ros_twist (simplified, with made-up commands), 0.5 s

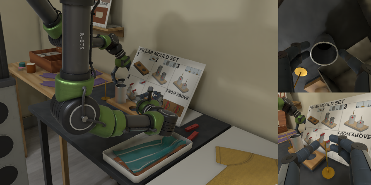R 492 -68 952, 79 61 0, 61 -79 0, 20, tips 0 -19 145, 12 18 147, -12 18 146. L 680 323 858, 0 0 -100, 71 -71 0, 61, tips 0 40 145, 12 -39 147, -12 -39 146. Base. Camera -279 -756 1394, 66 65 -39, 71 -70 5

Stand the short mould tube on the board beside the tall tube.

right_twist: {linear: {x: 0.000, y: 0.000, z: 0.000}, angular: {x: 0.00, y: 0.00, z: 0.00}}
right_gripper: {position: 0.020}
right_thumb: {thumb_x: 0.000, thumb_y: 0.000, thumb_z: 0.000}
right_index: {index_x: 0.000, index_y: 0.000, index_z: 0.000}
right_middle: {middle_x: 0.000, middle_y: 0.000, middle_z: 0.000}
left_twist: {linear: {x: 0.001, y: 0.000, z: 0.003}, angular: {x: 0.00, y: 0.00, z: 0.00}}
left_gripper: {position: 0.036}
left_thumb: {thumb_x: 0.000, thumb_y: -0.012, thumb_z: 0.000}
left_index: {index_x: 0.000, index_y: 0.011, index_z: 0.000}
left_middle: {middle_x: 0.000, middle_y: 0.011, middle_z: 0.000}
cmd_vel: {linear: {x: 0.000, y: 0.000}, angular: {z: 0.000}}
